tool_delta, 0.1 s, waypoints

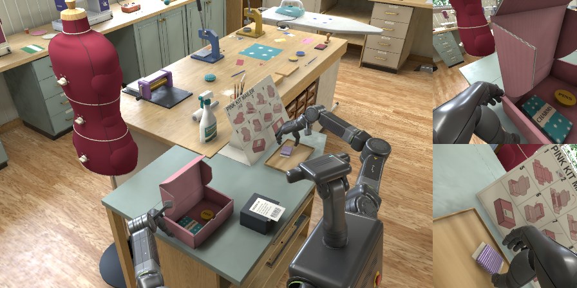R 316 1020 1442, 4 98 18, -96 -1 29, 59, tips 15 10 125, 21 84 126, 4 83 125, -12 85 122, -27 87 109. L -206 1033 942, 44 86 25, 50 0 -87, 74, tips 15 -2 124, 21 -91 125, 4 -91 125, -13 -91 122, -28 -93 108. Base. Camera 1920, -1 58 82, 100 2 0

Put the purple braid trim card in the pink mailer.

R500500500500500500499t500499500i500500500m500499500r500500500 L500500500500500500499t500500500i500500500m500500500r500501500l500500500 B500500500
